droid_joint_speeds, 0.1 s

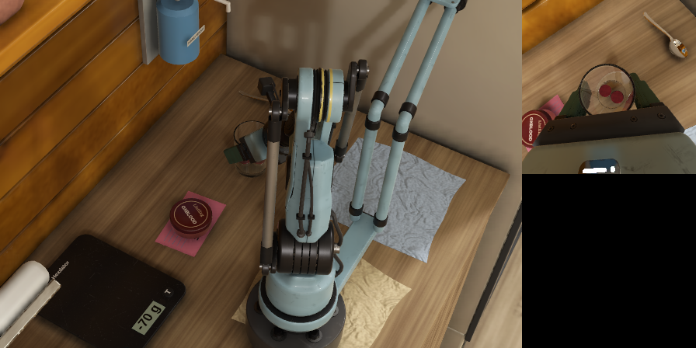R joints 62 13 162 28 60 134, 238 -260 51, 59 -25 -77, -39 -92 0, 72. Camera -280 694 1206, 30 -59 -75, -87 -50 4

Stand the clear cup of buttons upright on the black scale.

[-0.21, -0.76, -0.59, -0.07, -0.05, 0.13, 0.34]
